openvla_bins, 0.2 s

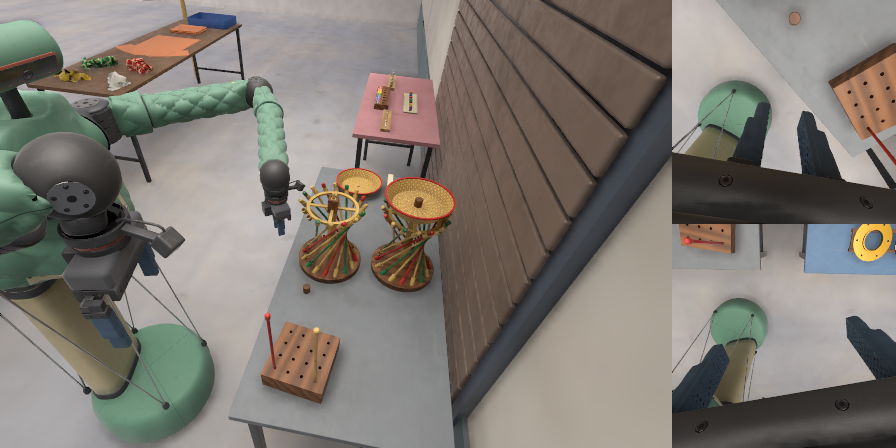R -281 108 493, -6 75 66, 8 66 -75, 110. L -183 13 1130, -5 72 69, 44 63 -63, 28. Base. Camera 1868, 5 -75 -66

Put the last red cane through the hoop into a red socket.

128 128 128 128 128 128 255 126 148 96 121 115 127 64 128 128 128
